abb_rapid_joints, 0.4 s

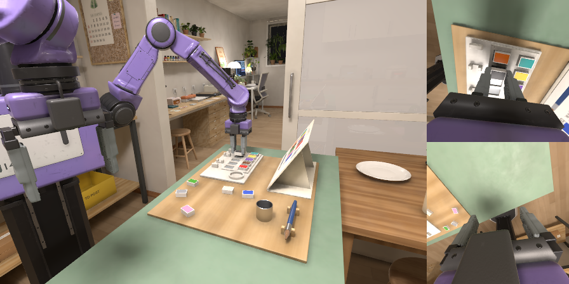R joints 135 12 62 81 104 103 -156, 489 -15 230, 0 0 -100, 0 -100 0, 94. L joints 159 25 -48 104 14 -51 -113, 330 590 50, 0 0 -100, 96 29 0, 31. Torso joints 674. Base. Camera 846 -93 371, -66 69 -31, 73 68 -5
T_ROB_R: MoveAbsJ [135.4,11.9,62.2,80.9,104.2,102.6,-156.3], vmax, fine, tool0;
T_ROB_R: g_MoveTo 94.0;
T_ROB_L: MoveAbsJ [159.3,24.9,-48.5,104.3,14.0,-51.0,-113.5], vmax, fine, tool0;
T_ROB_L: g_MoveTo 31.1;
Set_torso [674.4];
Set_base [0.0,0.0,0.0];

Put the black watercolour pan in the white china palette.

T_ROB_R: MoveAbsJ [135.4,11.9,62.2,81.0,104.2,102.6,-156.3], vmax, fine, tool0;
T_ROB_L: MoveAbsJ [157.8,25.9,-47.7,104.3,13.1,-48.9,-114.0], vmax, fine, tool0;
T_ROB_L: g_MoveTo 24.2;
Set_base [-0.2,0.0,0.0];
